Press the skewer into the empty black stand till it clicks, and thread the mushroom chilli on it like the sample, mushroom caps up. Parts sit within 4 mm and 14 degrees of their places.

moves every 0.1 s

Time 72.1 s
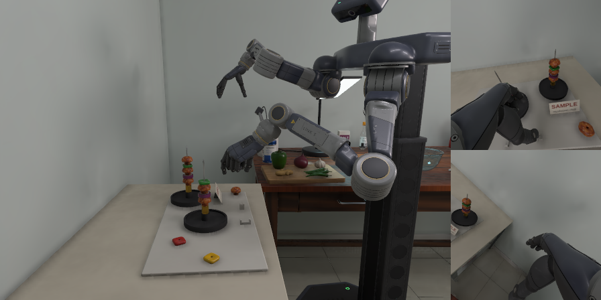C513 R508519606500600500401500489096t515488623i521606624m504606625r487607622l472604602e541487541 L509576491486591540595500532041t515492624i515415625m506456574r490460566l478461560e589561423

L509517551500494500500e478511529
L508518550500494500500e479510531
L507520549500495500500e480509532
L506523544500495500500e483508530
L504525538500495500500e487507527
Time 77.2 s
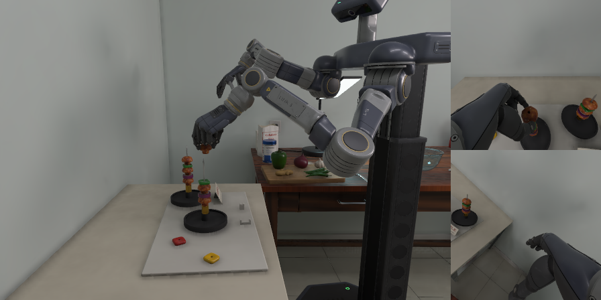C513 R508519605500600500401500489096t515488623i521606624m504606625r487607622l472604602e541487541 L485549468481591538589500545018t515477624i516433625m506455563r490458556l478459551e573545421

L498501493
L500503499
hold
hold
hold
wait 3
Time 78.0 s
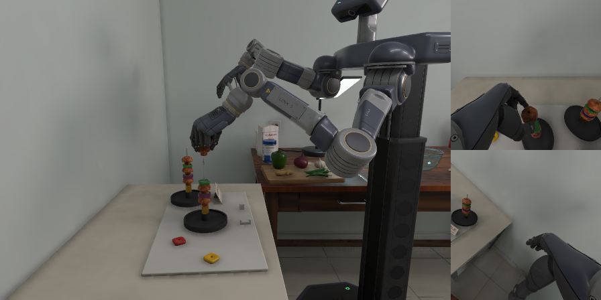C513 R508519605500600500401500489096t515488623i521606624m504606625r487607622l472604602e541487541 L484550466481591537589500545018t515477624i516433625m506455563r490458556l478459551e573545420

hold
L501503500
L500507500501500500500
L500509500
L501512500
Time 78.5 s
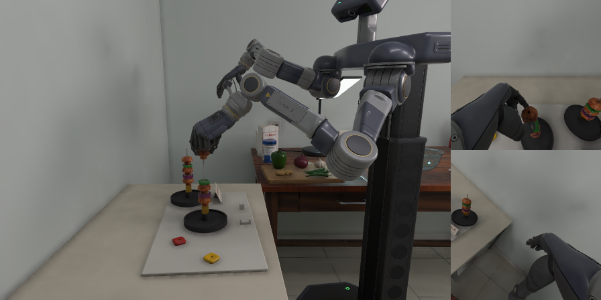C513 R508519605500600500401500489096t515488623i521606624m504606625r487607622l472604602e541487541 L484554466481590538589500545018t515477624i516433625m506455563r490458556l478459551e574547421

L502519500
L501524500
L501526501
L501524501e508510503
L501520501
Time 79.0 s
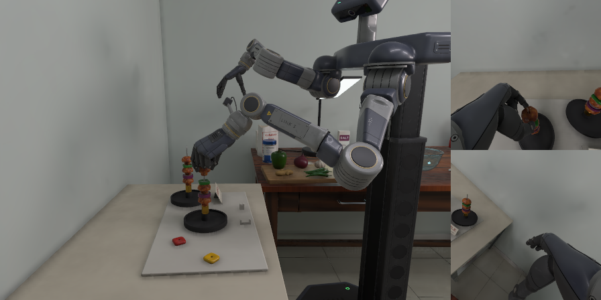C513 R508519606500600500401500489096t515488623i521606624m504606625r487607622l472604602e541487541 L484567466481590538589500545018t515477624i516433625m506455563r490458556l478459551e579554423

L501514500
L502508501
hold
hold
L501499500
Lt502492498i501508498r500499500
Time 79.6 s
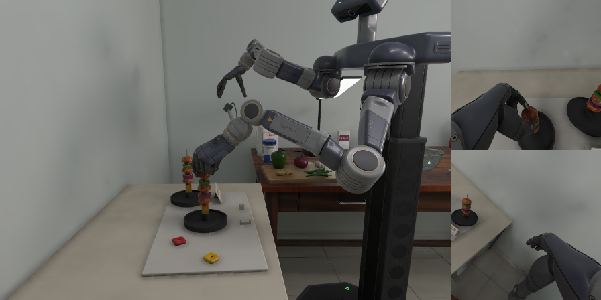C513 R508519606500600500401500489096t515488623i521606624m504606625r487607622l472604602e541487541 L484570466481590538589500545018t514477624i516433625m506455563r490458556l478459551e581556424

Lt500497500i500503500r500499500
L501500501t500501500i500499500r500501500
Lt500502500i500498500r500501500
L502500499t500503500i500497500
L505498492t500504500i500496500
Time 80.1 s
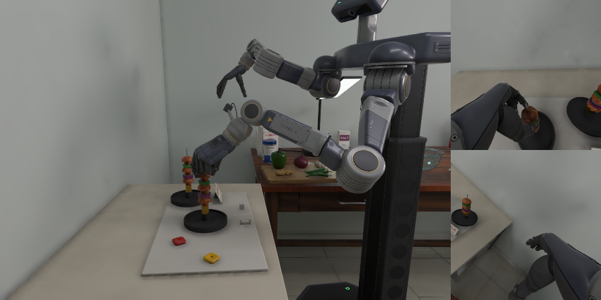C513 R508519606500600500401500489096t515488623i521606624m504606625r487607622l472604602e541487541 L484570466481590538589500545022t515480624i515430625m506455563r490458556l478459551e581556424

L510496483t500511500i500487500m500501505r500500503l500500503
L514495473t500516500i500482500m500502507r500501504l500501503
L516495465t501513500m500502508r500501507l501502506e520499488
L516494458m500500506l500501504e521497486
L515494454m500499504r500501504l500500503e521497488
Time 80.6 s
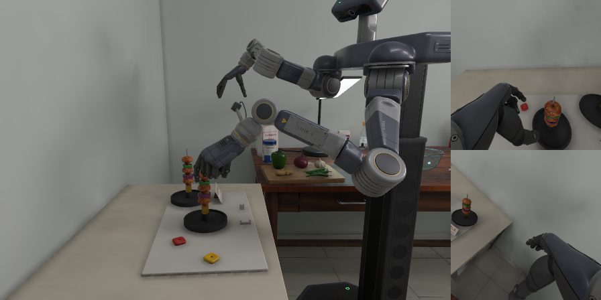C513 R508519605500600500401500489096t515488623i521606624m504606625r487607622l472604602e541487541 L491568450481590538589500545046t515495624i515412626m506457571r490459563l479461556e591557418

L514495456m500499503r500500502l500500502e518498490
L512496462r500500502l501501502e514497492
L509497474r500500502l501501502
L505498484
L503498492
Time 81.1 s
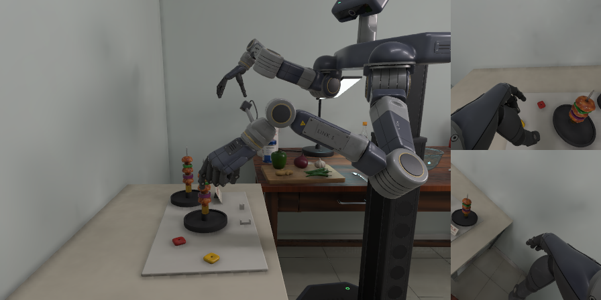C513 R508519605500600500401500489096t515488623i521606624m504606625r487607622l472604602e541487541 L495567432481590538589500545047t515496624i515411625m506456574r490460566l479461559e599556414

L502498497
hold
L501499500
hold
hold
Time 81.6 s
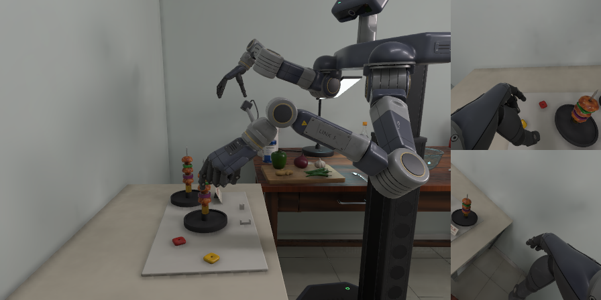C513 R508519605500600500401500489096t515488623i521606624m504606625r487607622l472604602e541487541 L496566431481590538589500545047t515496624i515411625m506456574r490460566l479461559e599556414

hold
hold
hold
hold
hold
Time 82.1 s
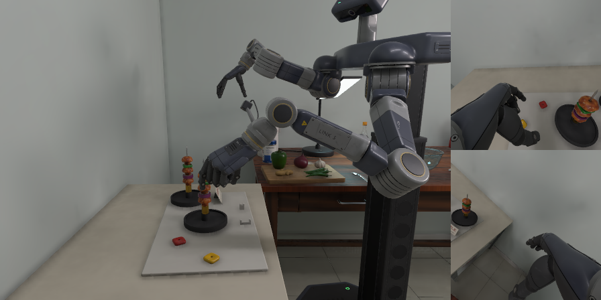C513 R508519605500600500401500489096t515488623i521606624m504606625r487607622l472604602e541487541 L496566431481590538589500545047t515496624i515411625m506456574r490460566l479461559e599556414

done
